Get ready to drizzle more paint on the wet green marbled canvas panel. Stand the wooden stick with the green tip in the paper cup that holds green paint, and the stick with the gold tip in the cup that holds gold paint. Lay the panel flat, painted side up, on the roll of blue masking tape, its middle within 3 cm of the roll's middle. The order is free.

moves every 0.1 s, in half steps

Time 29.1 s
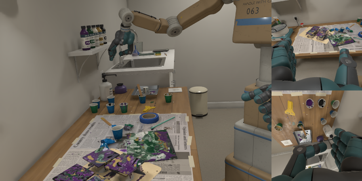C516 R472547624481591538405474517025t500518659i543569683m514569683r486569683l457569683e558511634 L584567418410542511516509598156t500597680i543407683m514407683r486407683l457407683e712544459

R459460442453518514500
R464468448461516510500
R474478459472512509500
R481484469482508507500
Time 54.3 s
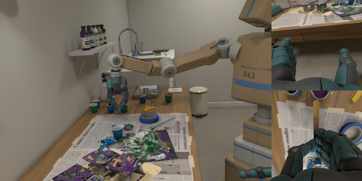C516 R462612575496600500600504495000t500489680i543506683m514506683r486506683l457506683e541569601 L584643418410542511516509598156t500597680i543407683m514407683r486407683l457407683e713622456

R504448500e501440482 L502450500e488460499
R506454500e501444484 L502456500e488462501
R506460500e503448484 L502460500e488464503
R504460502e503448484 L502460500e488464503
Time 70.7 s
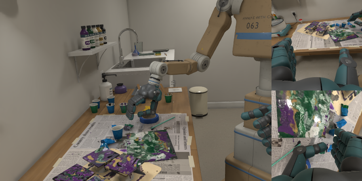C516 R495618535459588477411456488025t500518659i543569684m514569684r486569684l457569684e588565601 L584585418410542511516508598156t500597680i543407683m514407683r486407683l457407683e712561459

R478456411465510486500
R476450413465512486500
R478444417465514484500
R480438419467514482500
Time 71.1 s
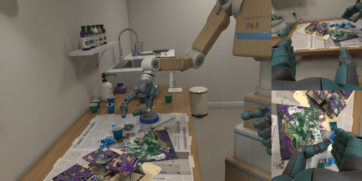C516 R489606513467583456406468509025t500518659i543569684m514569684r486569684l457569684e578557593 L584585418410542511516508598156t500597680i543407683m514407683r486407683l457407683e712561459

R482436423467514482500
R481432425467514482500
R483430431469514483500
R485428435469512483500
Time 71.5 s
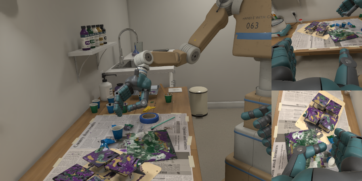C516 R485592495473575439404486524025t500518659i543569684m514569684r486569684l457569684e570548586 L584585418410542511516508598156t500597680i543407683m514407683r486407683l457407683e712561459

R486436445473512485500
R488444457479510487500
R493456470484506491500
R495464480488504495500
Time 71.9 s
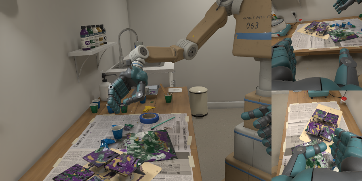C516 R482581486476568431405498531025t500518659i543569684m514569684r486569684l457569684e566542581 L584585418410542511516508598156t500597680i543407683m514407683r486407683l457407683e712561459

R500480490
R502490500498502500500
hold
R502498504500500500500
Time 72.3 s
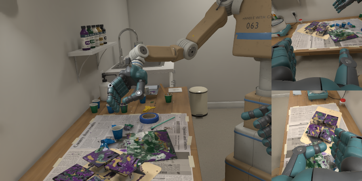C516 R482580485475567430405500533025t500518659i543569684m514569684r486569684l457569684e566541581 L584585418410542511516508598156t500597680i543407683m514407683r486407683l457407683e712561459

hold
hold
hold
hold
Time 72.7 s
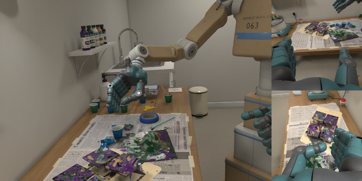C516 R482580485476567430405500533025t500518659i543569684m514569684r486569684l457569684e565541581 L584585418410542511516508598156t500597680i543407683m514407683r486407683l457407683e712561459

R504494504
R504494506
hold
hold
